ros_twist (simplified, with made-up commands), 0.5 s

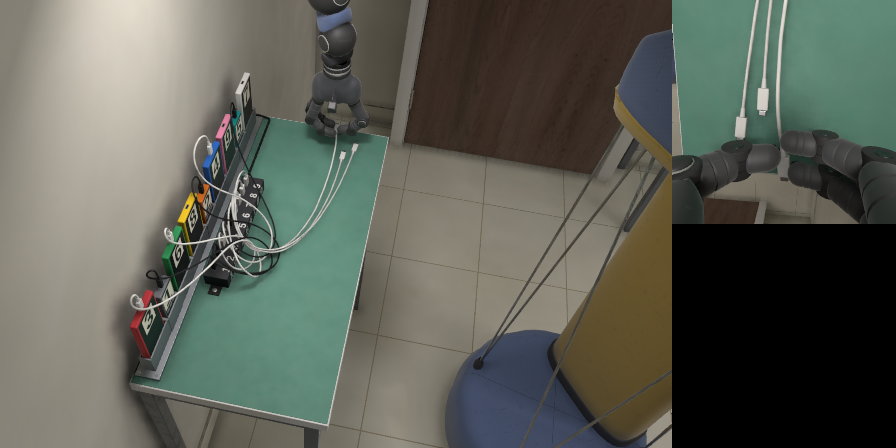R 407 -644 834, -2 2 -100, 81 -58 -3, 2, tips 0 -15 158, 15 6 159, -15 14 160. Base. Camera 896 324 1889, -28 -54 -79, -91 41 4

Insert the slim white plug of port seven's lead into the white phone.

twist: {linear: {x: 0.005, y: 0.004, z: 0.036}, angular: {x: -0.01, y: -0.01, z: -0.02}}
gripper: {position: 0.000}
thumb: {thumb_x: 0.000, thumb_y: 0.004, thumb_z: 0.000}
index: {index_x: 0.000, index_y: -0.003, index_z: -0.001}
middle: {middle_x: 0.000, middle_y: -0.002, middle_z: -0.001}
cmd_vel: {linear: {x: 0.000, y: 0.000}, angular: {z: 0.000}}
